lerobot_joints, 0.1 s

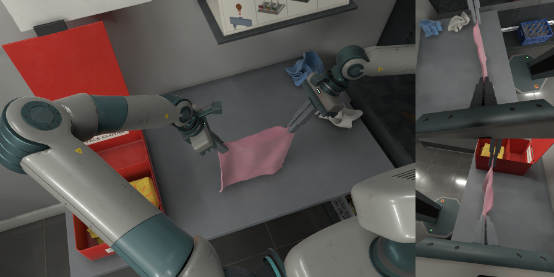R joints 91 50 -96 120 -79 56 -25, 519 -107 250, -1 52 -85, 100 1 -1, 3. L joints 125 35 -141 120 -56 29 -38, 519 115 251, 0 -45 -89, -100 0 0, 3. Torso joints 743. Base. Camera 2 270 1126, 54 -12 -83, -30 -95 -6
{"right_j1.pos": 91.0, "right_j2.pos": 49.8, "right_j3.pos": -95.6, "right_j4.pos": 119.6, "right_j5.pos": -78.8, "right_j6.pos": 56.5, "right_j7.pos": -24.8, "right_grip.pos": 2, "left_j1.pos": 124.6, "left_j2.pos": 35.4, "left_j3.pos": -141.0, "left_j4.pos": 120.2, "left_j5.pos": -56.1, "left_j6.pos": 29.1, "left_j7.pos": -38.3, "left_grip.pos": 2, "t1.pos": 742.8, "forward.pos": 0.0, "left.pos": 0.0, "turn_left.pos": 0.0}

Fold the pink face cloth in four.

{"right_j1.pos": 88.7, "right_j2.pos": 48.4, "right_j3.pos": -95.9, "right_j4.pos": 114.7, "right_j5.pos": -77.8, "right_j6.pos": 55.8, "right_j7.pos": -29.3, "right_grip.pos": 0, "left_j1.pos": 118.6, "left_j2.pos": 36.5, "left_j3.pos": -136.5, "left_j4.pos": 115.4, "left_j5.pos": -58.4, "left_j6.pos": 32.8, "left_j7.pos": -38.9, "left_grip.pos": 0, "t1.pos": 742.7, "forward.pos": -0.2, "left.pos": 0.0, "turn_left.pos": 0.0}
